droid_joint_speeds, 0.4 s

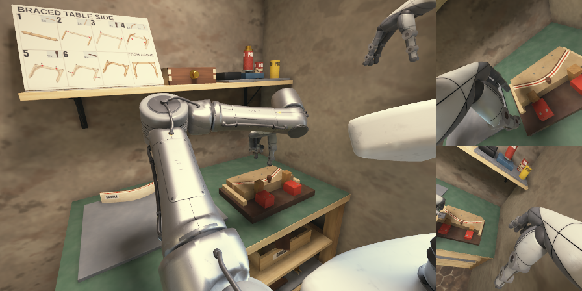R joints 137 79 -73 69 -80 112 -157, 469 -323 560, 0 0 -100, 100 0 0, 104, tips 9 -10 133, 25 112 135, 7 113 135, -11 113 131. L joints 114 40 -79 110 83 -96 111, 602 -19 240, 0 0 -100, -95 -32 0, 38, tips 12 -13 134, 16 -88 136, 7 -47 80, -11 -43 71. Torso joints 592. Base. Camera -45 267 525, 93 -18 -32, -20 -98 -3

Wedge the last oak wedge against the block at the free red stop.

done
